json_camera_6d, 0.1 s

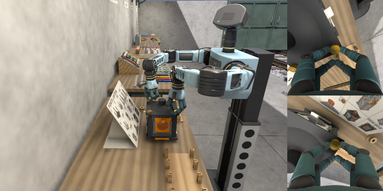R 52 22 1182, 8 90 42, -47 -34 81, 18, tips 19 -17 130, 19 17 131, -19 6 127, -19 -6 127. L 171 89 1020, -4 95 32, 86 19 -48, 18, tips 19 17 130, 19 -18 131, -19 -6 127, -19 6 127. Base. Camera 676, 0 -92 -39
{"right": {"position": [0.052, 0.022, 1.182], "rotation": [-0.876, 0.267, -0.401, -0.475, -0.339, 0.812], "gripper": 0.018, "thumb": [0.019, -0.017, 0.130], "index": [0.019, 0.017, 0.131], "middle": [-0.019, 0.006, 0.127], "ring": [-0.019, -0.006, 0.127]}, "left": {"position": [0.171, 0.089, 1.020], "rotation": [0.514, -0.257, 0.818, 0.857, 0.195, -0.477], "gripper": 0.018, "thumb": [0.019, 0.017, 0.130], "index": [0.019, -0.018, 0.131], "middle": [-0.019, -0.006, 0.127], "ring": [-0.019, 0.006, 0.127]}, "base": [0.000, 0.000, 0.000]}

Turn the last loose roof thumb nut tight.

{"right": {"position": [0.054, 0.026, 1.171], "rotation": [-0.980, 0.016, 0.197, 0.176, -0.383, 0.907], "gripper": 0.003, "thumb": [0.019, -0.004, 0.125], "index": [0.019, -0.004, 0.121], "middle": [-0.019, -0.004, 0.122], "ring": [-0.019, 0.004, 0.122]}, "left": {"position": [0.163, 0.085, 1.028], "rotation": [0.934, -0.063, 0.352, 0.350, 0.361, -0.864], "gripper": 0.003, "thumb": [0.019, 0.002, 0.124], "index": [0.019, 0.004, 0.121], "middle": [-0.019, 0.003, 0.122], "ring": [-0.019, -0.003, 0.122]}, "base": [0.000, 0.000, 0.000]}
